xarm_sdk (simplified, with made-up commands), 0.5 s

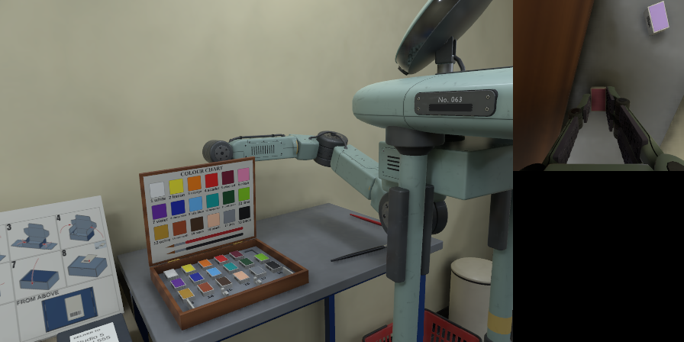R 567 374 38, -5 13 -99, 92 39 0, 24. Base. Camera -354 620 422, 90 -38 -20, -40 -92 -6
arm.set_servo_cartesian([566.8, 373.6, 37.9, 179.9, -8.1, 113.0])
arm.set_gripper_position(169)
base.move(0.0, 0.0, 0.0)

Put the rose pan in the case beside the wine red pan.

arm.set_servo_cartesian([589.9, 293.8, 82.4, 179.7, -6.9, 131.0])
arm.set_gripper_position(99)
base.move(0.0, -0.1, 0.0)
